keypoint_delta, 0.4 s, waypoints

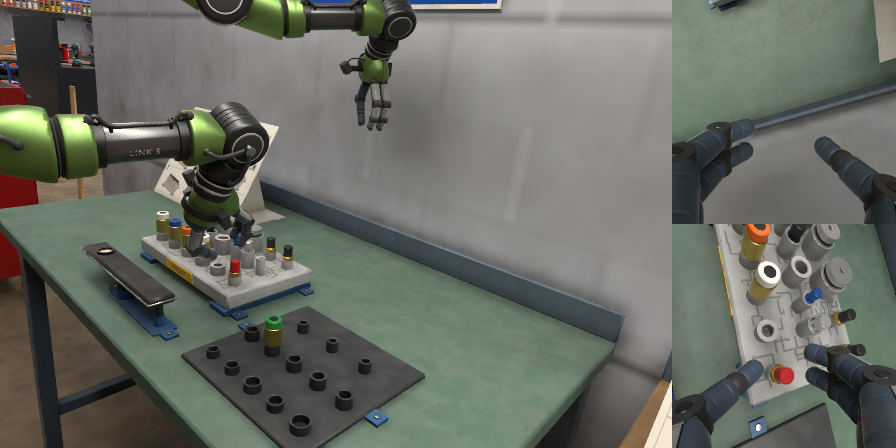R -170 327 807, 7 80 60, 71 -45 53, 36, tips 0 -27 146, 12 26 147, -12 26 147. L 87 128 1149, 0 100 0, -39 0 92, 53, tips 0 36 146, 12 -34 147, -12 -34 147. Base. Camera 440, 3 32 95, 100 -9 0

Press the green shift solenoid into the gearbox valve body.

R537497475521523434481535461t500500500i500500500m500500500 L500500500498500504501500496t500501500i500500500m500499500 B500500500
